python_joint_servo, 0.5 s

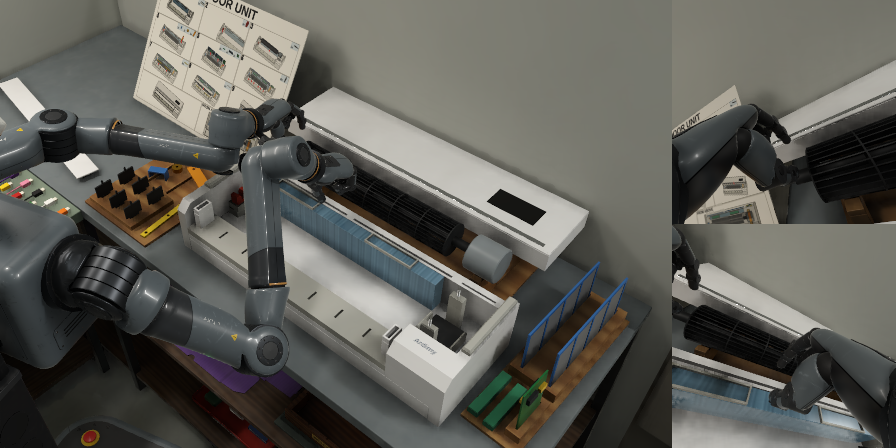R joints 16 44 7 124 25 -99 47, 552 -397 175, 17 5 -98, 86 -50 13, 21, tips 17 20 124, 26 72 125, 6 43 75, -13 40 67. L joints 87 6 -78 63 21 -63 93, 697 -233 174, 44 -18 -88, -89 4 -46, 21, tips 17 -21 123, 26 -72 125, 6 -44 75, -13 -40 67. Torso joints 554. Base. Camera -474 -869 1165, 66 30 -69, 41 -91 0
right.servo_j([0.275, 0.767, 0.129, 2.161, 0.441, -1.722, 0.814])
right.gripper.move(0.021)
right.move_thumb(0.017, 0.020, 0.124)
right.move_index(0.026, 0.072, 0.125)
right.move_middle(0.006, 0.043, 0.075)
right.move_ring(-0.013, 0.040, 0.067)
left.servo_j([1.512, 0.096, -1.355, 1.092, 0.369, -1.093, 1.625])
left.gripper.move(0.021)
left.move_thumb(0.017, -0.021, 0.123)
left.move_index(0.026, -0.072, 0.125)
left.move_middle(0.006, -0.044, 0.075)
left.move_ring(-0.013, -0.040, 0.067)
torso.move(0.554)
base.move(0.000, 0.000, 0.000)

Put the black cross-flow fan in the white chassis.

right.servo_j([0.203, 0.893, 0.237, 1.978, 0.425, -1.532, 0.609])
right.move_thumb(0.016, 0.021, 0.124)
left.servo_j([1.496, 0.085, -1.369, 1.073, 0.340, -1.073, 1.652])
torso.move(0.556)
